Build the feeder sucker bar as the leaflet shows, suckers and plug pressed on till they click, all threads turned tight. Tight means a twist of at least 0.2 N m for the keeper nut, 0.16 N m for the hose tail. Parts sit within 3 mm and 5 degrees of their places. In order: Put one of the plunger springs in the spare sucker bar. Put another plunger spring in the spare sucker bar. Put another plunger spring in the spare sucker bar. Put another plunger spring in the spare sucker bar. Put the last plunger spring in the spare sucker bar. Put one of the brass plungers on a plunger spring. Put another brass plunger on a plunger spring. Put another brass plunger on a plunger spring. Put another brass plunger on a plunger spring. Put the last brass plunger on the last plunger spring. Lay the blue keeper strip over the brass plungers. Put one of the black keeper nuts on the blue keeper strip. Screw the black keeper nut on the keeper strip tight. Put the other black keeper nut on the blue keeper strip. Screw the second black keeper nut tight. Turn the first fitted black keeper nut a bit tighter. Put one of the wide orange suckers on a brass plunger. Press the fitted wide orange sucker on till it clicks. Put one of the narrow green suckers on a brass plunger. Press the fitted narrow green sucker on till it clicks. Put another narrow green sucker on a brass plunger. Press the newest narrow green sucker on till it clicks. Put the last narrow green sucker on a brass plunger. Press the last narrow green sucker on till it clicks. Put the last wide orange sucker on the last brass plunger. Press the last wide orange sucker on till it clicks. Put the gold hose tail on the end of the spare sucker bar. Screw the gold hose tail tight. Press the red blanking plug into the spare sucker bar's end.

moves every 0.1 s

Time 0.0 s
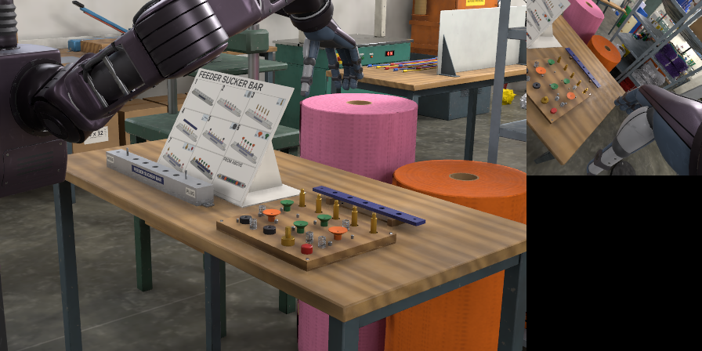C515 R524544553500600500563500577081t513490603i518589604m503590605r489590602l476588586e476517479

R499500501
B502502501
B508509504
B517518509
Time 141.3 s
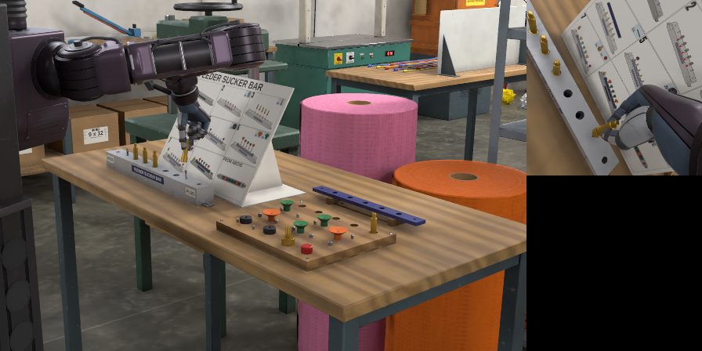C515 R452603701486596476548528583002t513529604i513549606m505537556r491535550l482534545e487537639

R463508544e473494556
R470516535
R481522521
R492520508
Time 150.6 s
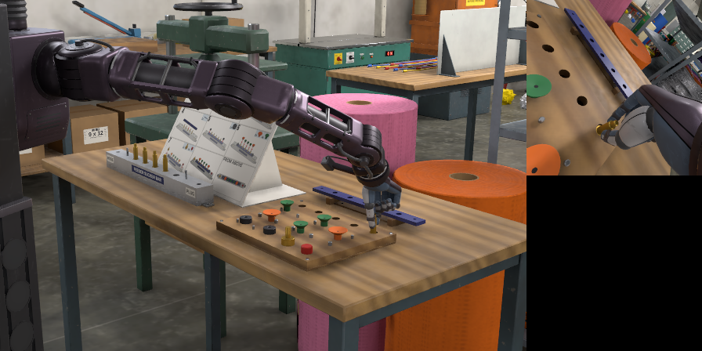C515 R556623617500600500552500585003t513528605i513550606m506536562r491534555l482533550e487551586

Rt500504499i500495498l501500499
Rt501507497i501493496m500500498r500500498l501500498
R498499501m500500497
Ri501494498r500500497l500500498
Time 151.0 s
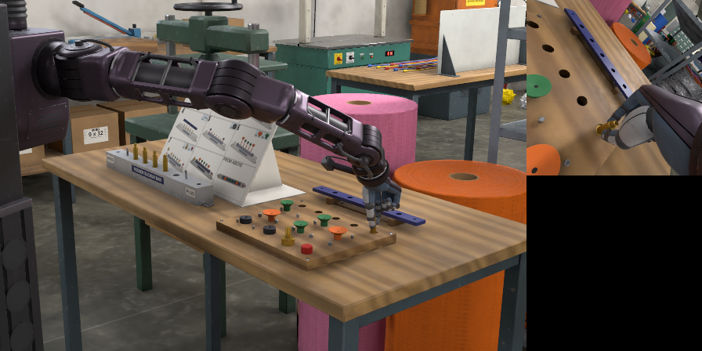C515 R556623617500600500552500585001t513528604i514548605m506537561r491534554l482533549e487551586

Rt501506498m500500497l500500498
hold
Rt500505499m500500497r500500498l501501498
hold
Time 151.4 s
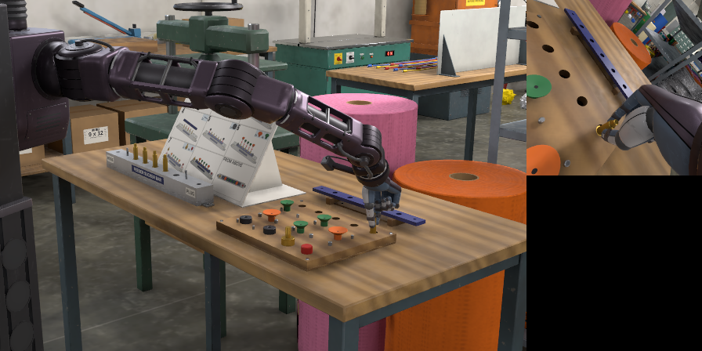C515 R556623618500600500552500585001t513529604i513549606m506537557r491533552l482533547e487551586

hold
hold
R497498501t501506498r500501499l500501499
hold
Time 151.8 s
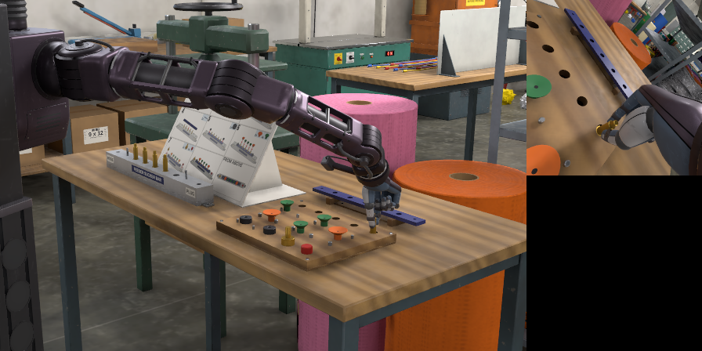C515 R556623618500600500552501585002t513528605i513548606m506537556r492534551l482534546e487551586

hold
R498498501
hold
hold
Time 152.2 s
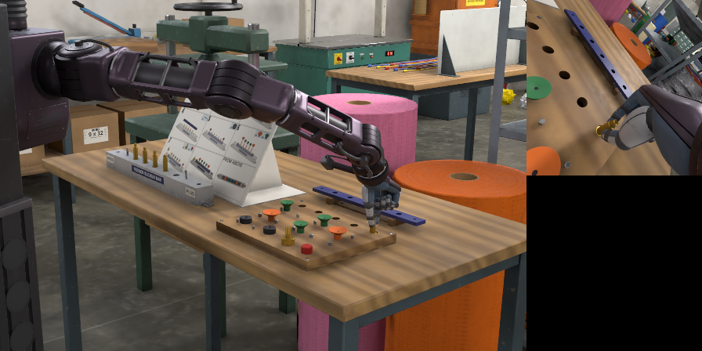C515 R556623618500600500552500585002t513528604i513548606m506537556r492534550l482535545e487551586

R497487501
R495474502
R486464507e487501470
R475462513499500501500e483502467
